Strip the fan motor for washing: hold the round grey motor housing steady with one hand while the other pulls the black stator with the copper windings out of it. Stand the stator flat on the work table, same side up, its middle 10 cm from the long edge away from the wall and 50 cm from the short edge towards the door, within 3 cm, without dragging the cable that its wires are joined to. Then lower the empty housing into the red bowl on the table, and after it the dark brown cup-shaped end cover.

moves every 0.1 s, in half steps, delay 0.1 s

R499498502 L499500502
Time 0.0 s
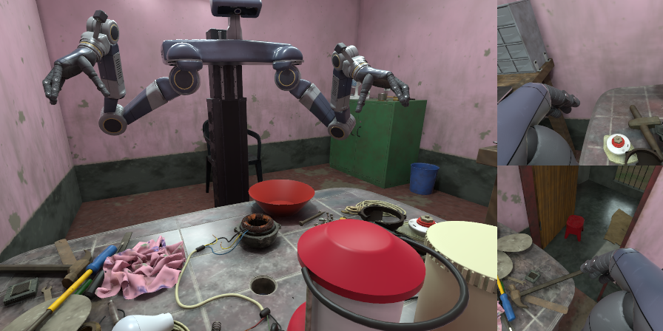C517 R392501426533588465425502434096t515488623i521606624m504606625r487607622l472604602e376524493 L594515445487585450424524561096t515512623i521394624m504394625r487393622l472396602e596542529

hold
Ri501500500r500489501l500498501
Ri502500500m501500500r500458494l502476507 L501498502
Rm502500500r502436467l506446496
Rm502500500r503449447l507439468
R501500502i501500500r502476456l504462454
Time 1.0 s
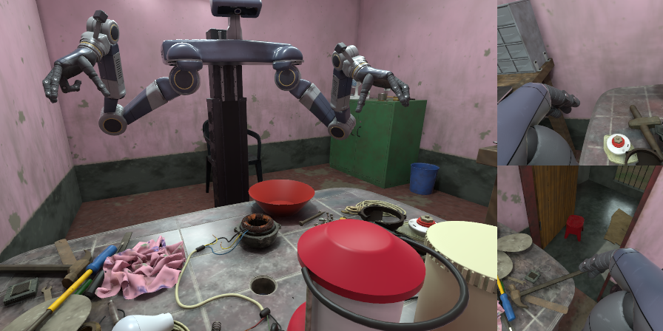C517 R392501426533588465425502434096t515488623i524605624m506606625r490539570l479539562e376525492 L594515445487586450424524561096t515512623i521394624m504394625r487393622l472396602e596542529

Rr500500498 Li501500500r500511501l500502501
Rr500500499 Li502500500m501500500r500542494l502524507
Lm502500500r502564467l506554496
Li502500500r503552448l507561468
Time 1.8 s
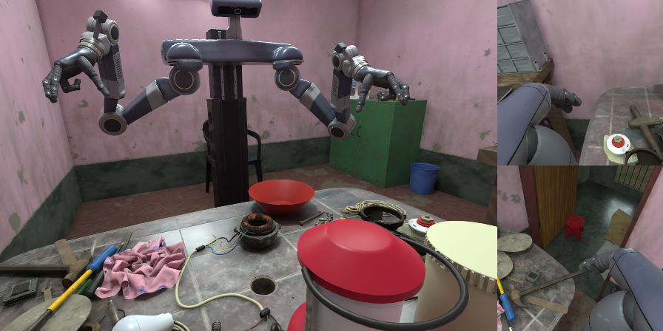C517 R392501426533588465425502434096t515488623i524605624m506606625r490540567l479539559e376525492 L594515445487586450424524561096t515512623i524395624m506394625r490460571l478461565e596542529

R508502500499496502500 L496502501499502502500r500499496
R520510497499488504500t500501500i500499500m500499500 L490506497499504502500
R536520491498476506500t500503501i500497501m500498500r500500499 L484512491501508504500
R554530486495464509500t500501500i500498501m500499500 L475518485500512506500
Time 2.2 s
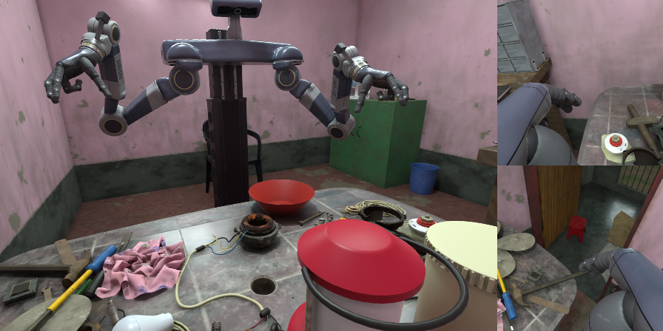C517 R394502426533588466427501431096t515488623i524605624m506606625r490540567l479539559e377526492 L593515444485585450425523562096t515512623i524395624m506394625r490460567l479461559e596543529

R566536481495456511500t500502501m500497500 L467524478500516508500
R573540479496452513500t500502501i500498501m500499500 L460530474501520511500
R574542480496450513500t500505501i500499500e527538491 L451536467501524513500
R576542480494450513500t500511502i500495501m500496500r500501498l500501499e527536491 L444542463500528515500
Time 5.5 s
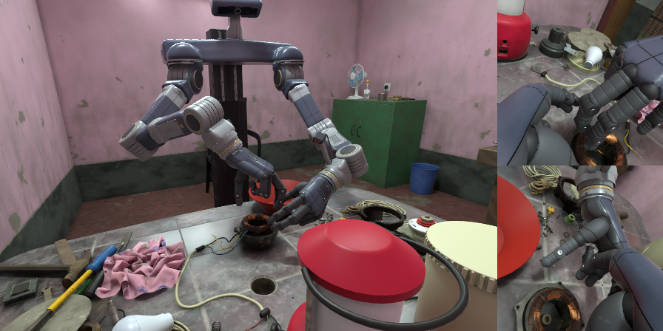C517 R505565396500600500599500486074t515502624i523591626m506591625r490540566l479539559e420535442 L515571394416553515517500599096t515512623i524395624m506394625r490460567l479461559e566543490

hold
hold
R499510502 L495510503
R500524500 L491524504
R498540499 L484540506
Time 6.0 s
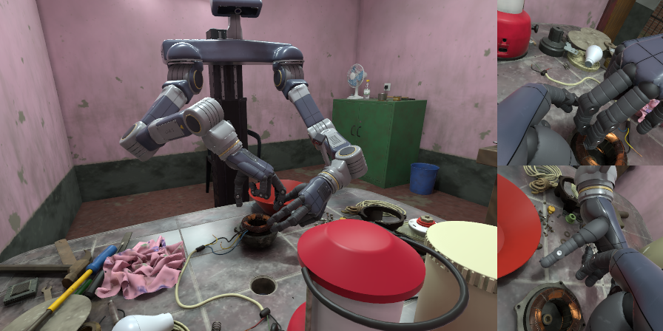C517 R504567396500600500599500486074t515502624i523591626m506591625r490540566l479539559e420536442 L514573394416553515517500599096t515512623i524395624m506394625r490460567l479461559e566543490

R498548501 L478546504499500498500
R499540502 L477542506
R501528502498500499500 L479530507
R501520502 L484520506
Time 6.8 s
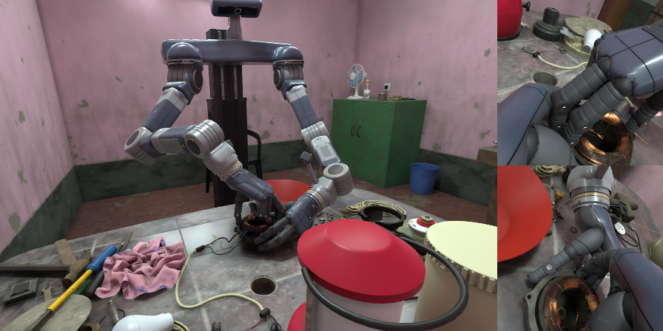C517 R504578395500600500599500486077t515500624i524592625m506592625r490540566l479539559e421541446 L508584395417553514517500599096t515513623i525392623m506394625r490460567l479461559e560545489

Li499506502m500504500
Rt501504501 Li499503501m500505500
Rt501503500m500499500 Lm500505500
Rt500507500i500497500m500497500r500500499l500500499 Lm500505500
Rt500508501i500496501m500496500r500500497l500500498 Lt500496501i499508502m500501500
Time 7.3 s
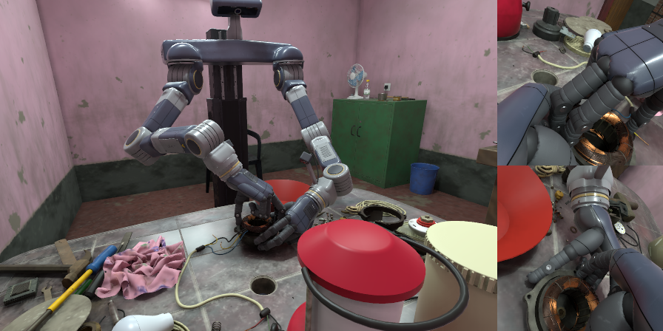C517 R504578395500600500599500486077t515500624i524592625m507592625r490540566l479539559e421540446 L508585395417553514517500598096t515513623i525392623m506398625r490460567l479461559e560545489

Rt500508501l500500497 Lt500491502i499510503m500502500r500500498l500499499
Ri500496500r500500497 Lt500487504i499512504m500504501r500500497l500500497
Rr500500497l500500498 Lt500488503i499512504l501500497
Rl500501498 Lt501485503i498516503m500507500r500500497l501500497
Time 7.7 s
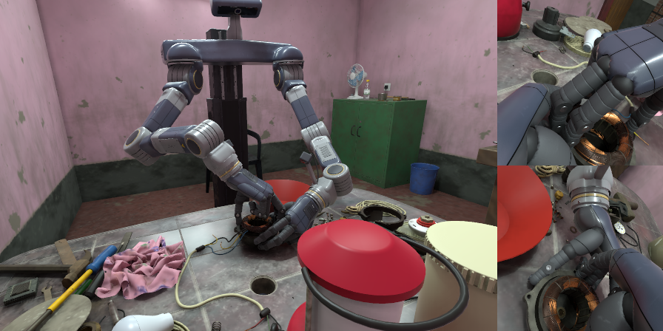C517 R504578395500600500599500486075t515501624i524592626m506591625r490540563l479539557e421540446 L508585395417553514517500598096t515510624i525393624m506402625r490460565l479461558e560545489

Rr500501498 Li497517503r500500497
Rl500501498 Lt503487503i497515502l500500498
Rr500501498 L499500504r500500497l500500498
hold
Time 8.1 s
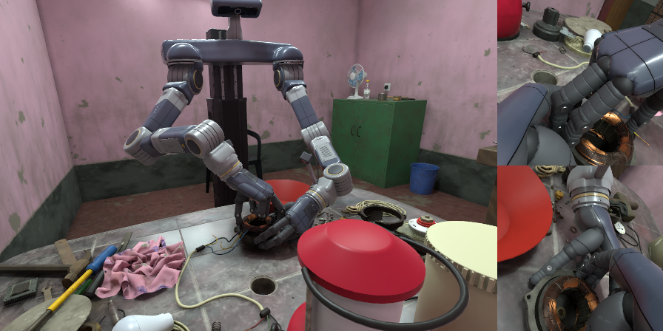C517 R504578395500600500599500486075t515501624i524591625m507591625r490541560l478540555e421540446 L508584395417554514517501598094t513509624i526395624m505405625r490460562l479461555e560545489

Rt501508501 Lt504485503i497514503m501503500r500499497l500499498
R501500502r500500501l501500501
R501498502r500500502l501499502
Rr500500503 Lt505486503r500499498l500499499
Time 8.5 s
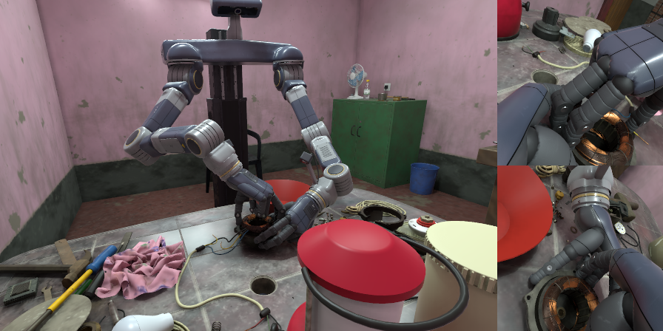C517 R504578395500600500599500486075t514501625i524591625m507591625r490541559l478540554e421540446 L508585395417554515518501598094t514509624i526395623m506405625r490459559l479460553e560545489

Rt502509500l500500502
Ri499497501m499497500l500500501
Rt502511501i499496501m499496500 Li496514503r500499499l500499499
Rt502512501i499494501m500495500
Rt502514500i499494500m500494499
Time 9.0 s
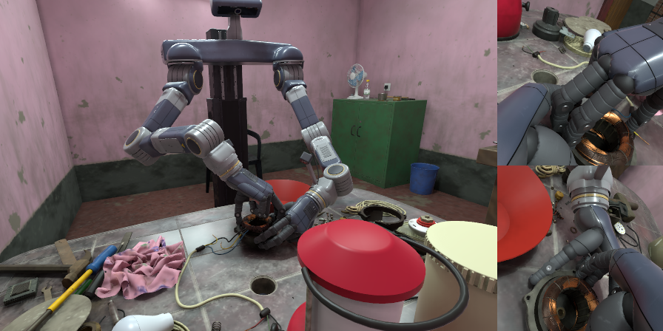C517 R504578395500600500599500486073t515502625i524590626m506590625r490541562l479540556e421540446 L508585395417554514518501598094t515509624i525395623m506405625r490458556l478458551e560545489

hold
Rt502516500i499493500m500494500r500500499
Rt501518500i499492500m500493500l500500499
Rt501519500i499491500m500492500
Rt501520499
Rt502522499i499491500m500491499r500500499
Rt502523499i499490500
Rt502524499i499489500m500490499l500501499
Rt502525499
Rt502527499i499488500m500489499r499501499
hold
Rt502529498i499487500m500488499
hold
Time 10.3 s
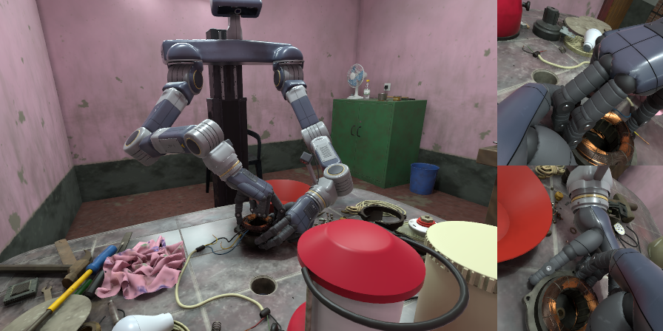C517 R504578395501600500599499486071t515503624i524589625m506589625r490542559l479541554e420540446 L508585395417554515518500598095t515509624i524395623m506405625r490458556l478458551e560545489

Rt502531497i499486499m500487498r500500499l501500499
Rt502532497i499485500m500486499
Rt502534496m500485498
Lt503487503i499515503m500503500r499499499
Rt502536496i499483500m500484498r500501499l500500499
hold
R501498502t502538495i498482499m500483497
R501490502t503539494i498481499m500482497r500500499
R501480502
R500468500t503541494i498480499m500481497r500500499l500501499
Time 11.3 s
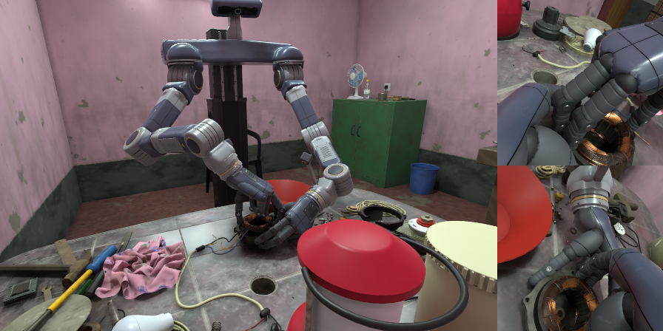C517 R504577395500600500599500486071t515503624i524589626m506589625r490542558l478541553e420540446 L508585395417553515518500598095t516510624i524395623m506406625r489457556l478458551e560545489

R501460502t503542493m500480497
R498454506500498500500t503543492i498479498
R495454509500494500500 Lt501490503i499510503m500501501
R479470523500478500500t503545491i498477498m500478495r500501499 Lt500497501i500503501m500501500
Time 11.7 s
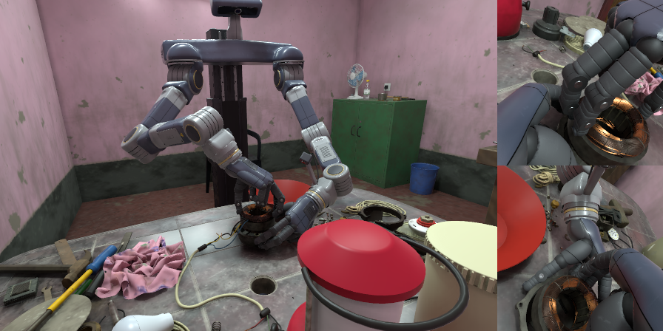C517 R504570396500600500599500487070t515504625i524589626m506589626r490542557l478542552e420538444 L508585395417553515517500598095t516511624i524396623m506406625r489457556l478458551e560546489

R464486540500462500500 Lt500501500i500499500m500499500
R455494549500452500500t503546491i498476498m500476495l500500499e476496510 Lt500501500i500498500m500498500
R450498550500448500500e477494508 L501496502t500502500i500497500m500496500
R448500545500446500500e479494507 L508490500t500502499i499497499m500495499
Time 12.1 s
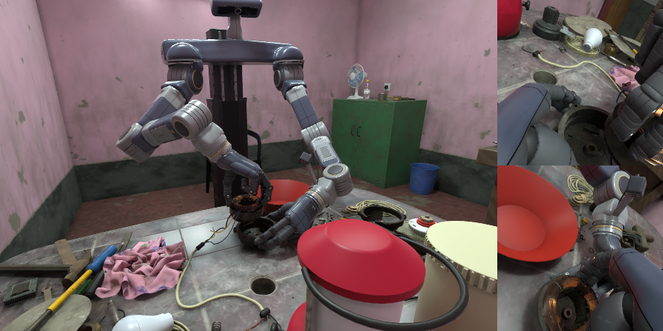C517 R496568404500600499599500516070t515504625i524590626m506589626r490543557l478542551e416537445 L508585395417553515517500598096t516513623i525393623m506404626r489457556l478458551e560545489

R447504539502446501500e485492502 L517480499t500501500i499499500m500490500r500502504l501502504
R446506530502446501500e488488497 L523460498t499500500i499502501r500501504l500501503e524488496
R445508524502446501500e491486493 L527442499t500498501m501494500r500502507l501502506
R443512517500446500500e492484491 L536426506t500498501i500501501r500500504l500501503
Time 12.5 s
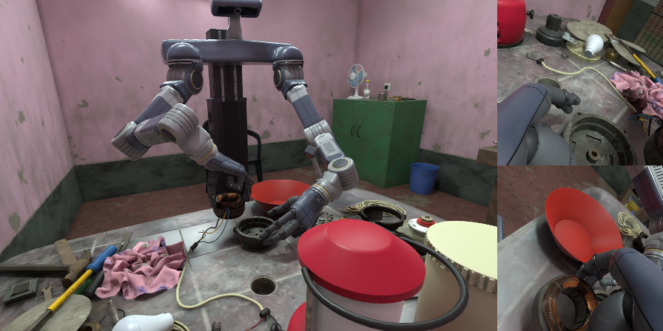C517 R484570411501600500584500554070t515504625i524590626m506589626r490543556l478542551e412536447 L511579394417554515517500598096t515514622i524392624m506395626r490458559l478459554e563544489

R442514513500448500500e495482490 L543420510r500500503l500500503
R443514509501450502500e494476486 L548432516r500500502l500500502
R450516509501454502500e488466482 L548450520r500500502
R465522507499468502500e486466484 L538468519i500499500
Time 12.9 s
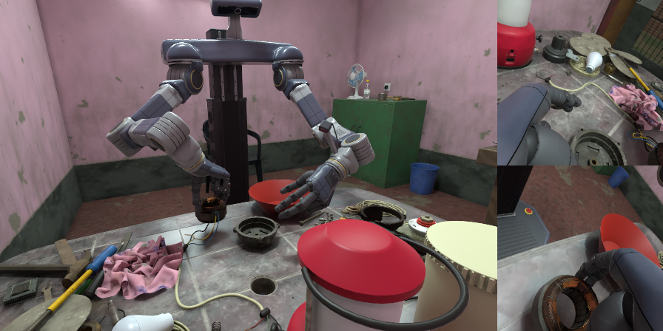C517 R472574413501600500558499582070t515504625i524590626m506589626r490543556l478542551e410533445 L521564396417554514517500599096t516513623i523395625m507393625r490459564l478460558e571542492

R480524505500482500500e491474489 L525476515r500500501l501500501
R493522504500492500500e500488494 L512488510r500501501
R497520503t502536495i499482499m500482497e503498497
R501512502t501512500i500494500m500494499 Lr500501501
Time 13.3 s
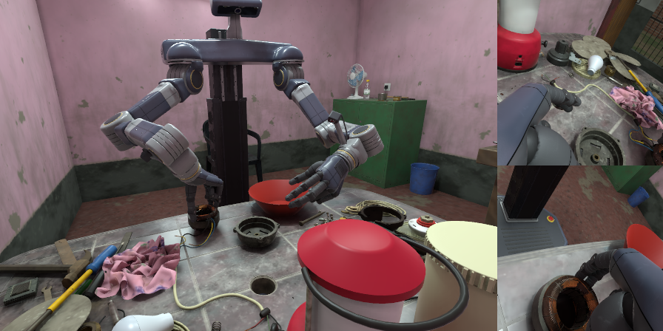C517 R468580414501600500547499588070t515504625i524590626m506589626r490543556l478542551e407528443 L525560398417554514517500599096t516513623i523394624m507393625r490459565l479460559e574542494

Rt500499500i500501500m500501500 L499498502
Rt500498500i500502500m500502500 Ll500501501
Rt500497500i499503500m500504500
Rt500497500i499504500m500504500
Rt500492500i499508500m500508500r500498504l501498504
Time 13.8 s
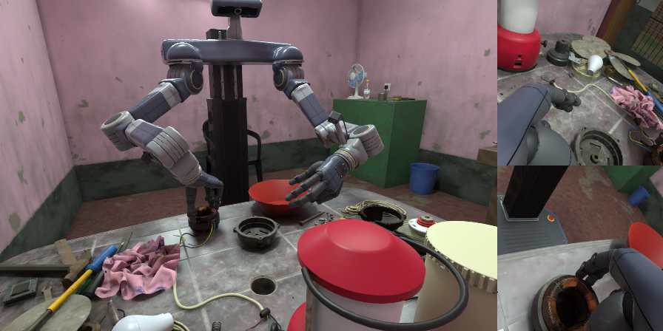C517 R468580413500600500547500588078t515500624i524593625m506592625r490543556l478542551e408528443 L525560398417553515517500598096t515513623i523394624m507393625r490460566l478461560e574542494

Rt500494500i500508500m500505500r500499504l500499503
Rt500497500i500503500r500498506l501498506
Rt500501500i500498500r500500504l500500503
Rl500500503
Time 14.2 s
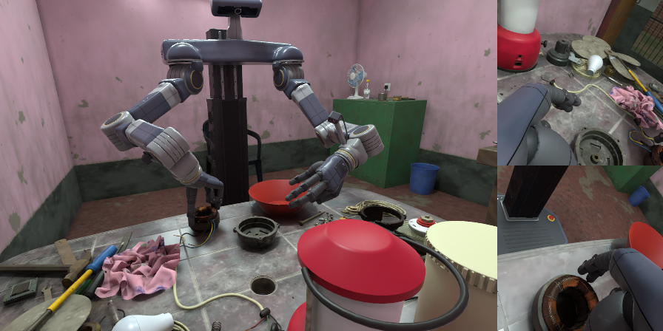C517 R468581413500600500547500588090t515494625i523600626m506598625r490541562l478540556e408528443 L525560398417554515517500599096t515513623i523394624m507393625r490460566l478461560e574542494

Rr500500502l500500502
Rr500500502
hold
Rr500499501l501500501
R499496502r500499501 L501498502t500495501i500507501m500505500
R499484502 L507500506499498498500t500488501i500515501m500512500
R501472502500502500500t500504500i501496500m500496500l500500501 L516500511497492495500t500487501i500514500m500512500
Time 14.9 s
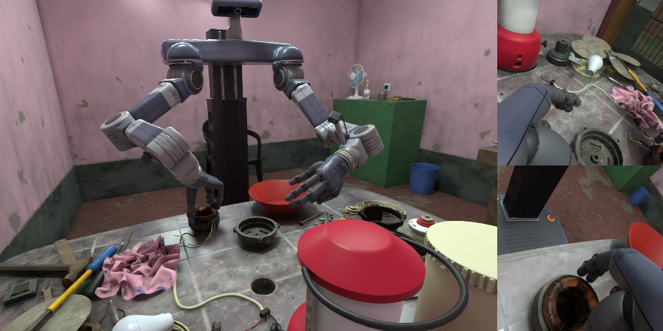C517 R468580414500600500547500588088t515495625i523598626m506598625r490541565l479539559e408528443 L525560398417553515517500598096t515512623i523396625m507394625r490460566l478461560e574542494

R506464500503514497500t500505501i500498500m500497500 L526502518495488490500t500488501i500511500m500512500
R512464495507528491500t501517502i500492501m500491500r500500498l500500498 L535504523492484485500i500512500m500512500
R517472492508540488500t500505500i500496500m500495500r500500501l501500500 L544506527488478482500i500513500m500512500
R519480491510548486500t500506499i500493500m500492500r500500501 L549506531487474480500t500498498i500512500m500512500
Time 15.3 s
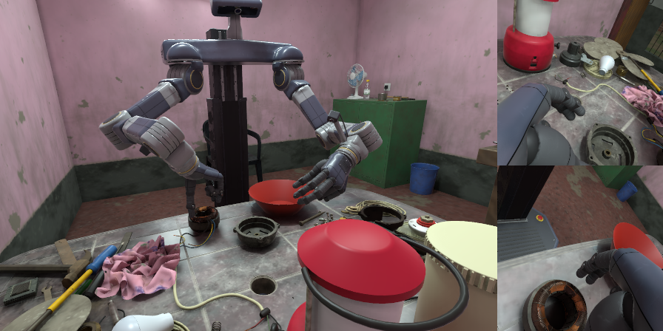C517 R469574413503600503556496583078t515501626i523594626m506594625r490540565l479539559e406528444 L531561400420560505509503600069t515496626i523414625m507410625r490460566l478461560e577546501

R519482491511552484500t500502498i500492499l500500501e483524530 L551506531488474478500t500493499i500512500m500512500
R519484491511554484500t500506499i500490500m500492500e482526534 L551508531488474478500t500490499i500505500m500512500
R521486491511554484500t500509500i500489500m500488500e487530540 L553510532486474477500t500489500i500505500m500505500
R519488491511552484500t500504500i500498500m500497500 L553508532486474477500t500488500m500505500
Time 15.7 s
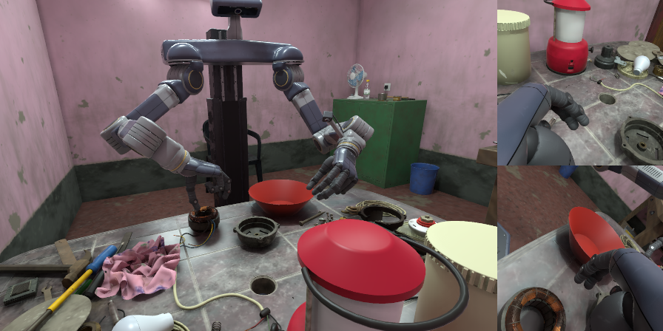C517 R474570411516598507582483555061t515509624i523584625m506585625r490540566l479539559e403533451 L542563406432572484490512599048t515490624i523428625m507426625r490460566l478461560e577554515

R519490491511552484500t501519498i500492499m500492498r500500498l500500498 L551508531488474478500t500493500i501500500m499500500
R521494491511552484500t500504500i500494500m500495500r500500499l501500500 L551508531488472478500t500497500i500503500m500504500r500500499l501499499
R521496491511552484500t500503500i500495500m500495500r500500501l500500501 L552508529488472478500t500498500i500501500m500501500r501500500l501500500
R519500493510552486500t499501501i500496500m500497501r500500501e502540557 L550510529488474478500
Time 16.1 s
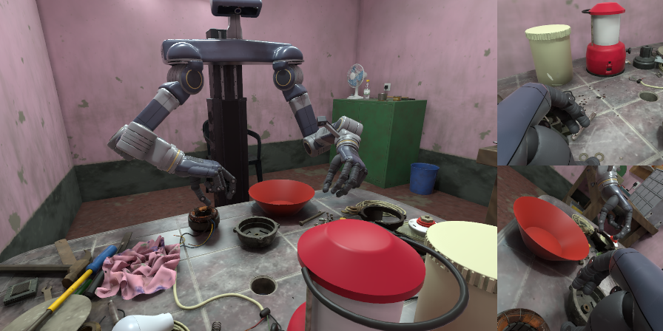C517 R479568408530595506594469518037t516523624i523574625m506576624r490540565l479539558e401541461 L555566412450579464473526593035t515480624i524430625m506429625r490460566l479461560e569561528

R521504493510552486500i500496500m500496500e508540560 L550512529488474478500t500492499i500503499m500503499r500500499l500500499
R521504493511552484500m500496500e519544566 L552512529486472477500t500499500i500500499m500501500r499500500l500499500
R521506493511554484500t501509498i500495499m500495499r500500499l501500499e528546568 L552512529486472477500t500495499i500502499m500503499r499500499l500500499
R521508493510552486500t500501500i500499500m500498500r499500500l501500500e535544568 L550510529488474478500t500501501i500498501m500498501r500500501l500500501
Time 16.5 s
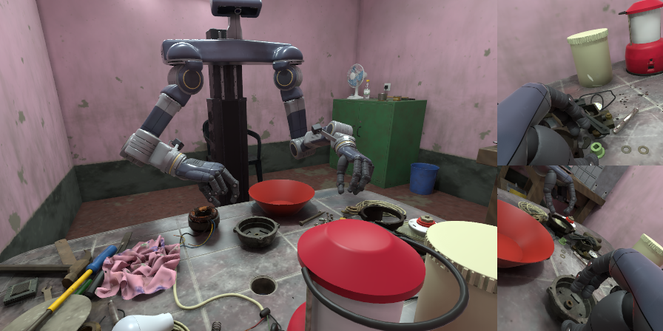C517 R484568406542591500589459478032t515523625i523570625m506571625r490540566l478539560e403551475 L567568417473581448461540583028t515475624i524433625m506432625r490460565l479461559e555566537

R520506495508548486500t500499500r499500500e543540562 L545510525489478480500i500498501
R518506495508542488500r500500501 L538510521492480485500
R516504496507532491500i500501500 L527506516493484490500
R511500499504522495500 L516502511494490492500
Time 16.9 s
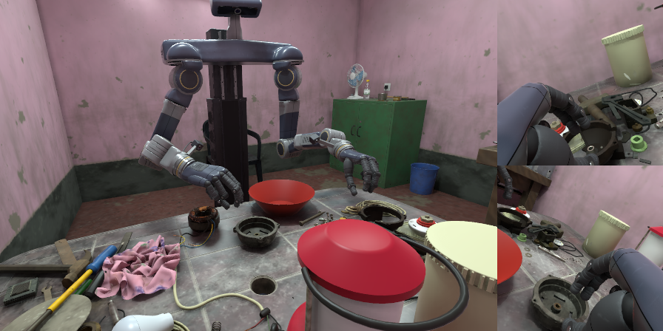C517 R488570404549586490570454445029t515525624i523569625m506569625r490540566l479539560e412559488 L577570422495579439454552572030t515476625i524431625m506431626r490460566l479461560e542567542

R504500501 L509502507
hold
R499500502500500500500r500500499
hold
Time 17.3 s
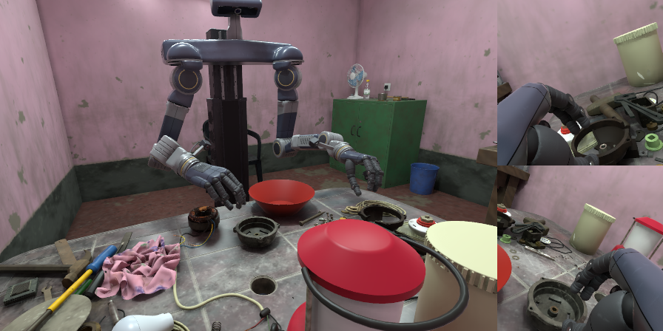C517 R490570403550585486562453438030t515524624i523569625m506569625r490540566l479539560e416562492 L580571423500577437453556568031t515476625i524431625m506430626r490460566l479461560e539567543

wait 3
R499500504
hold
hold
L500498500
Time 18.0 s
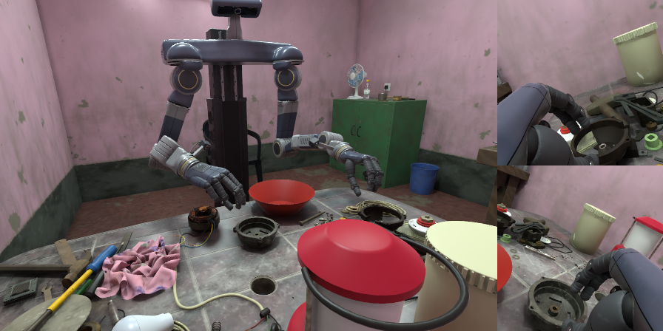C517 R489570404550585486562453438030t515524624i523569625m506569625r490540566l479539560e417562493 L580571423500577437453556568031t515476625i524431625m506430626r490460566l479461560e539567543

hold
R502506501500498500500 L498506499
R502518499500494500500 L499518496
R503528497500492500500 L498528491500498500500
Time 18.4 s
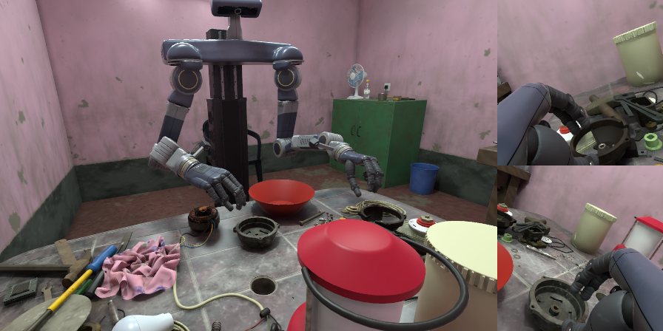C517 R490571404551585487563453438030t515524624i523569625m506569625r490540566l479539560e417562493 L580572423500577437453556568031t515476625i524431625m506430626r490460566l479461560e539567543

R505538495500492500500 L498534487
R507538496500494500500 L498536485
R509530498 L502528486
R511522499 L501520490
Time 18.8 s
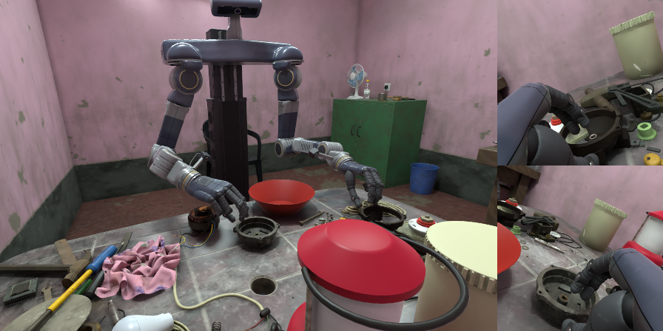C517 R491579402551585490566453441030t515524624i523569625m506569625r490540566l479539560e417562491 L579579420501578437452556568031t515476625i524431625m506430626r490460566l479461560e541567543

R510518501 L498518491
R508514500 L500512494
L501506498
Lt499500499
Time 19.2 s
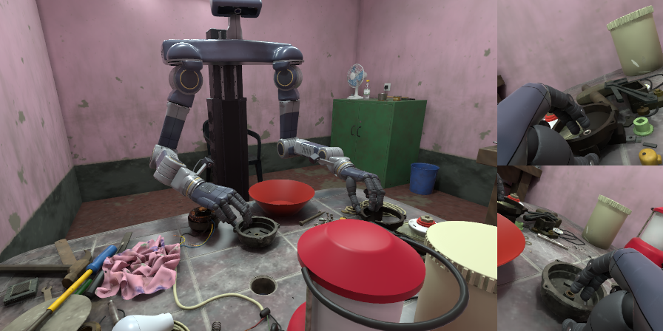C517 R493583402551585490566453442030t515524624i523569625m506569625r490540566l479539560e418562491 L579583417501577437452556568030t516476625i524431625m506430626r490460566l479461560e544567542

hold
Rt500505500i500495500m500496500 Lt499494500i500505500m500506500
Lt499496500
Rt500505500i500495500m500495500 Lt500496500i500505500m500506499
Rt500505500i500495500m500495500 Lt500496500i500505500m500506500
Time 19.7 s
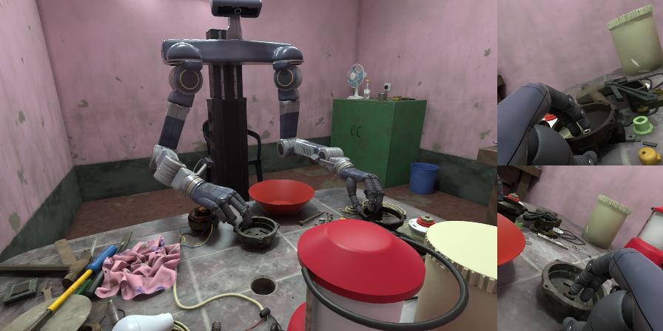C517 R493583402551585490566453441024t515527625i524566625m506566625r490540566l479539560e418562491 L579583417501578437452556568022t515472624i524434625m506435626r490460566l479461560e544567542

Rt500504500i500495500 Lt500496500i500505500m500506500
Rt500505500i500495500m500495500 Lt500496500i500505500m500505500
Rt500505500i500495500m500495500 Lt500501500i500506500m500506500
Rt500505500i500495500m500495500 Li500505500m500506500
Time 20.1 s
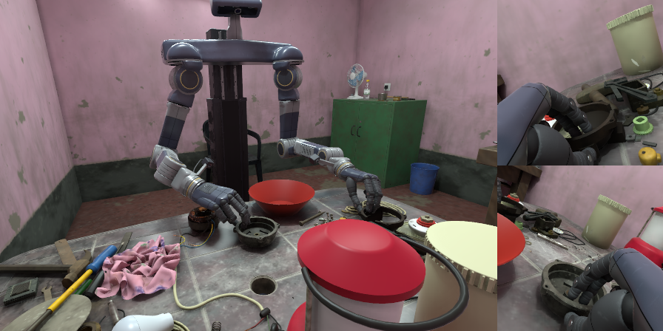C517 R493583402551585490566453441013t515533625i524560625m506561625r490540566l479539560e418562491 L579583417501578437452556568013t515468625i524440626m506441626r490460566l479461560e544567542

Rt500503500i500495500m500495500 Li500506500m500506500
Rt500499500i500495500m500495500 Lt501493498i499503498m500502498l500500499
Rt500501500i500496500m500499500 Lt501483495i498506497m499505496r500500497l500500497
Rt501511497i499496498m500497498r500500499l500500499 Lt502475491i498509495m499508494l501500497
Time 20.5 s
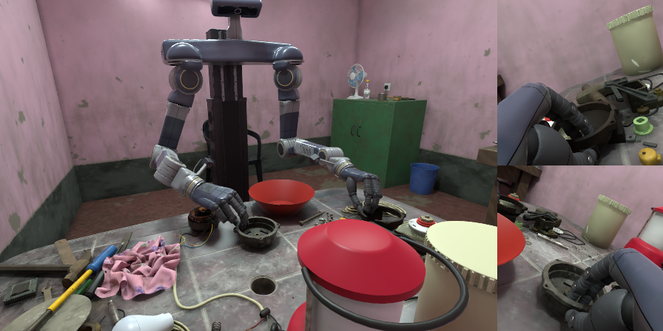C517 R493583402551585490566453441005t515535625i524555626m506556626r490540566l479539560e418562491 L579583417501577437452556568009t515470624i524445626m507446626r490460566l479461560e544567542

Rt502521492i498493496m500494495r500500497l500500497 Li498511495m499510494r500500497
Rt503526489i497490495m499490494 Lr500500497l501499497
Rr500500497l501500497 Lm499510495r500500497
R499498502498498499500t502522491i498488495m499489495r500500497l501501498 Li498510496r500500497
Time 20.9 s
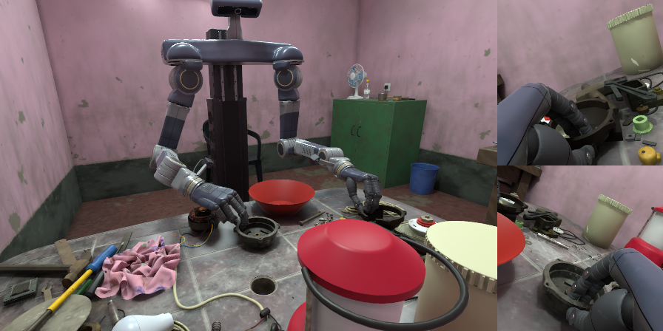C517 R493583402551585490566453441001t515539624i523555625m507556625r490540564l479539558e418562491 L579583417501578437452555568005t515466624i523445624m506446624r490460563l479461556e544567542

Rl501501498 Lr500500497l500500498
R499496502500500500500r500500497l500500498
Lr500499497l500500498
Rr500501497l500500498
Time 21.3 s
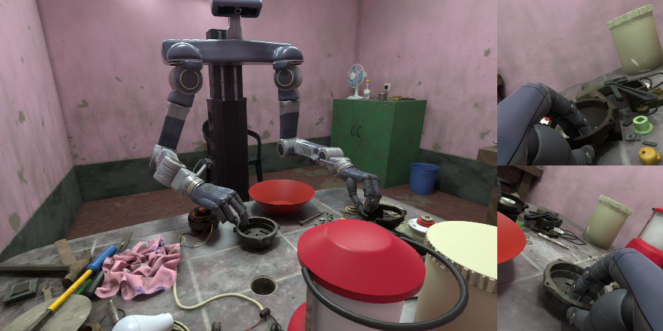C517 R493583402551585490567453442001t515539624i524554625m507555625r490540561l479540555e418562490 L579583417501578437452556568005t515466624i523445625m506446624r490460559l479460553e544567542

R499492504
R499482502r500501498l500501498e489496495 Lt502479492r500499499l500499499
R499468502e484492489
R499452502t503522491r499501498l500501498e482490484
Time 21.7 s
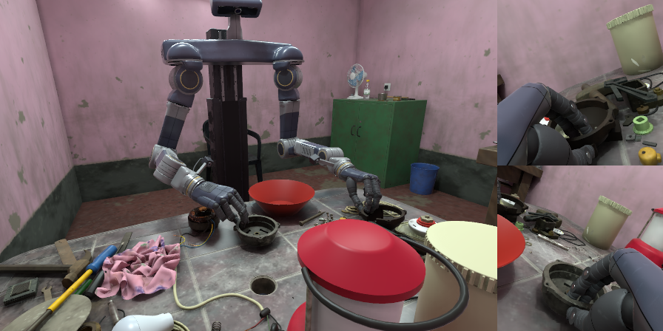C517 R493582402551586490567454442001t515539624i525554625m507555625r490541558l479540553e417562490 L579583417501578437452556568005t515466624i523445625m506446624r490459557l479460552e544567542

R499432504e479488479 Lr499499499l500499499
R502416509e476486474
R515420529498502499500r500502499e490494493
R532442561498506499500e520514531
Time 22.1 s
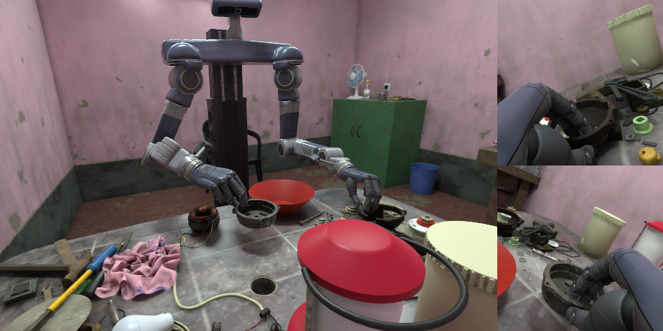C517 R493568403551586490567454442001t516539624i525554625m507555625r490542556l478541551e413559486 L579583417501578437452556568005t515466624i523445625m506446624r490458556l478458551e544567542

R541468581501508498500e547528561
R541486576501508498500e545524567
R537498569500506500500e503502547
R538502571500506500500e454482524
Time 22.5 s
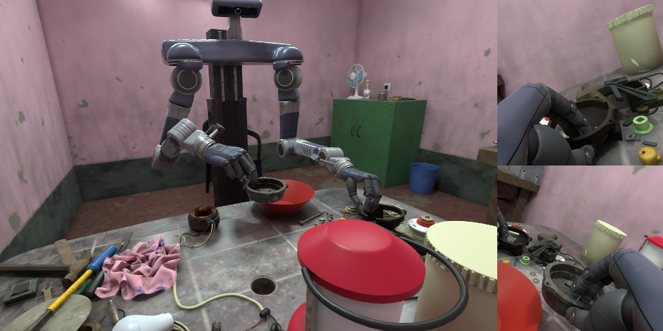C517 R501560417551585487563453438001t516539624i525554625m507555625r490543555l478541551e420563496 L579583417501578437452556568005t515466624i523445625m506446624r490458556l478458551e544567542

R544506585500508500500e429468507
R548506593500508500500e439470495
R544504585501506498500e463480490
R533502566501504498500e484492491
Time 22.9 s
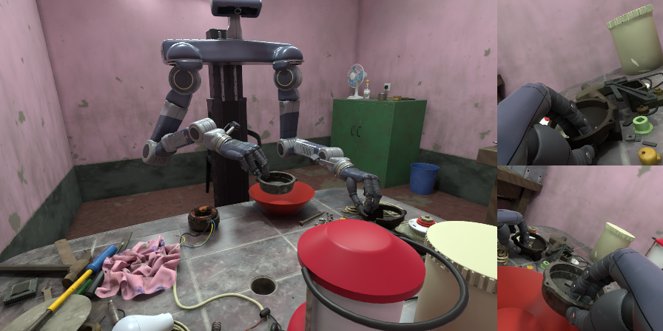C517 R510562434549586484560454435001t516539624i525554625m507555625r490543555l478541551e408558499 L579583417501578437452556568005t515466624i523445625m506446624r490458556l478458551e544567542

R523500544e493496490
R513498527500502500500e496498491
R504498514e498498493
hold
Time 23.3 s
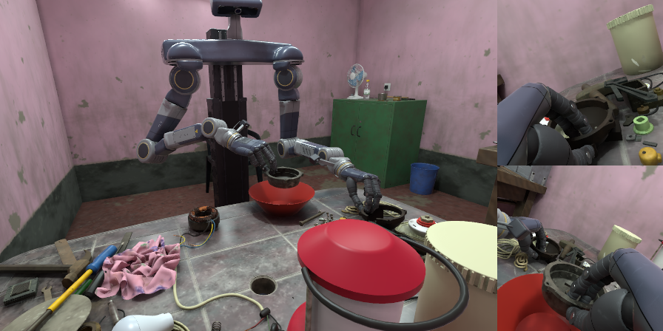C517 R516562444549585483558453433001t516539624i525554625m507555625r490543555l478541551e406557497 L579583417501578437452556568005t515466624i523445625m506446624r490458556l478458551e544567542

Lt502478492m500509496r500499500
hold
R499504502500500500500 L499494502
R500512500505500504500e505502491 L499486502
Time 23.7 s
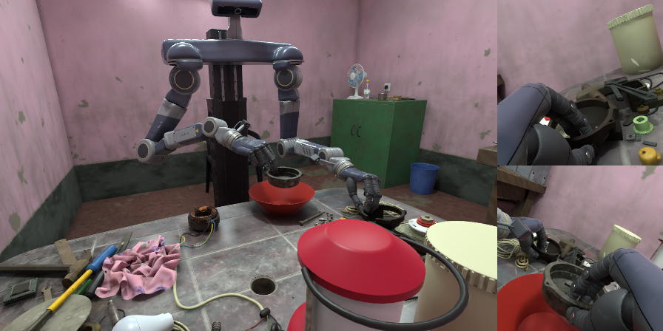C517 R516562444549586483558454433001t516539624i525554625m507555625r490543555l478541551e406557497 L579583417501578437452556568005t515465624i523445625m507446625r490458556l478458551e544567542

R500526500510500509500e507504477 L499476502
R502540501515500513500i496487495e507502462 L499466502
R502552501515502513500e500496456 L499454502
R500554500510502509500e487486459 L495440503
